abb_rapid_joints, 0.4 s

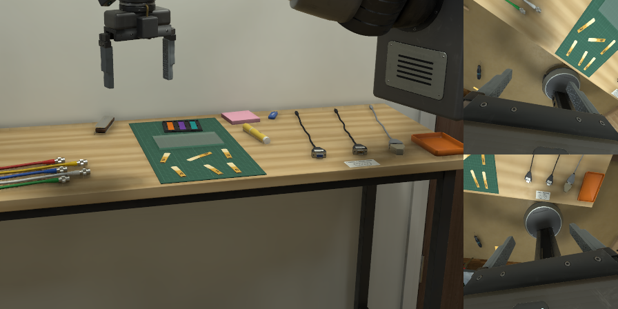R joints 121 5 -81 131 -77 30 -139, 311 -35 307, 1 0 -100, 0 -100 0, 110. L joints 121 55 -117 108 -84 16 140, 472 418 227, 1 0 -100, 0 -100 0, 110. Torso joints 712. Base. Camera -733 1078 555, 77 -55 -33, -58 -81 1
T_ROB_R: MoveAbsJ [120.6,5.4,-81.4,130.9,-76.9,29.8,-138.7], vmax, fine, tool0;
T_ROB_R: g_MoveTo 110.0;
T_ROB_L: MoveAbsJ [120.8,55.3,-117.1,108.1,-83.6,15.7,139.6], vmax, fine, tool0;
T_ROB_L: g_MoveTo 110.0;
Set_torso [711.7];
Set_base [0.0,0.0,0.0];

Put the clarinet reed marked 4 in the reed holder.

T_ROB_R: MoveAbsJ [120.7,5.3,-81.1,131.2,-76.8,30.0,-138.1], vmax, fine, tool0;
T_ROB_L: MoveAbsJ [121.0,55.6,-117.0,108.6,-83.8,15.7,139.8], vmax, fine, tool0;
Set_base [91.8,0.0,0.0];
